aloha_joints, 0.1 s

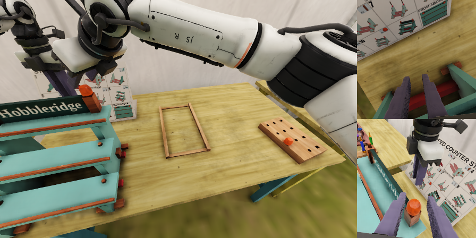R joints 102 -8 -78 74 -99 54 23, 482 295 362, 33 72 -61, 91 -42 0, 42. L joints 112 48 -107 58 -78 98 6, 551 440 249, 0 1 -100, -4 -100 -1, 23. Torso joints 358. Base. Head 3 43. Camera 152 4 532, 72 4 -69, 5 -100 0
[1.963, 0.845, -1.865, 1.010, -1.365, 1.714, 0.103, 0.18, 1.788, -0.139, -1.369, 1.287, -1.727, 0.934, 0.399, 0.33, 0.358, 0.000, 0.000, 0.000, 0.049, 0.759]

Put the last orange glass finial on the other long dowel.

[1.964, 0.844, -1.865, 1.011, -1.365, 1.714, 0.105, 0.18, 1.803, -0.042, -1.360, 1.399, -1.712, 0.982, 0.436, 0.37, 0.358, 0.000, 0.000, 0.000, 0.050, 0.759]
